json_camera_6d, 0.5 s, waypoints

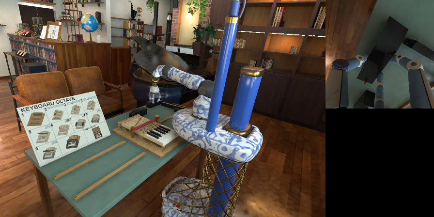R -82 -69 1711, -7 92 39, 78 29 -55, 54, tips 0 -39 147, 28 18 147, -28 18 147. Base. Camera 650, 8 -92 -38
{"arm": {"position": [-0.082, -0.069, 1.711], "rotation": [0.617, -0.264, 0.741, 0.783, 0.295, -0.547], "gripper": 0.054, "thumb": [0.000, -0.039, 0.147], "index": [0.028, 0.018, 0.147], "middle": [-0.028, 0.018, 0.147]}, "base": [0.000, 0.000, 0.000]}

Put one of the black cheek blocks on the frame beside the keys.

{"arm": {"position": [-0.078, -0.115, 1.692], "rotation": [0.627, -0.264, 0.733, 0.776, 0.291, -0.559], "gripper": 0.040, "thumb": [0.000, -0.024, 0.143], "index": [0.025, 0.009, 0.146], "middle": [-0.026, 0.008, 0.144]}, "base": [0.000, 0.000, 0.000]}
